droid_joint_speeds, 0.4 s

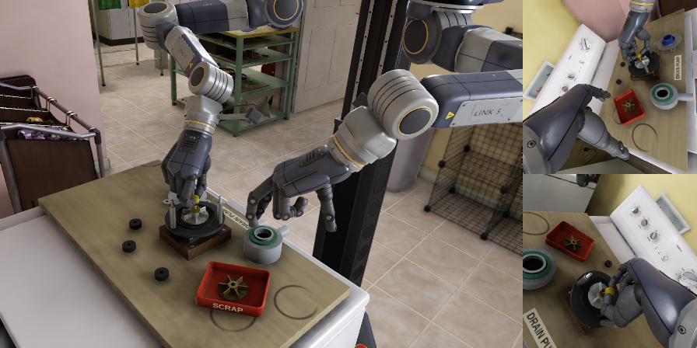R joints 26 77 -103 95 45 -55 57, 506 -2 107, 0 0 -100, 88 47 0, 4, tips 18 33 106, 18 59 109, 7 45 63, -10 43 56, -22 42 51. L joints 68 86 -93 97 102 -53 -26, 493 235 193, 0 -1 -100, -64 77 -1, 96, tips 15 12 123, 24 -105 125, 6 -107 126, -10 -41 66, -21 -40 59. Torso joints 723. Base. Camera 913 550 567, -64 -59 -49, -71 70 7

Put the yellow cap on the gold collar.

[-0.01, -0.02, -0.01, -0.01, -0.02, 0.01, 0.00, 1.00, 0.000, 0.000, 0.000, 0.000, 0.000, 0.000, 0.000, 0.000, 0.000, 0.000, 0.000, 0.000, 0.000, 0.000, 0.000, 0.00, 0.00, 0.00, 0.00, 0.00, 0.00, 0.00, 0.00, 0.000, 0.000, 0.000, 0.000, 0.000, 0.000, 0.000, 0.000, 0.000, 0.000, 0.000, 0.000, 0.000, 0.000, 0.000, 0.000, 0.000, 0.000, 0.000]
